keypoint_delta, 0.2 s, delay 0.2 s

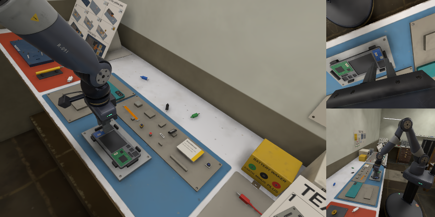R -126 481 442, 3 99 12, -66 -7 75, 26. Base. Camera 522, 9 65 75, 99 -14 0

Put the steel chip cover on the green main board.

R528484550483501478516500506 B500500500
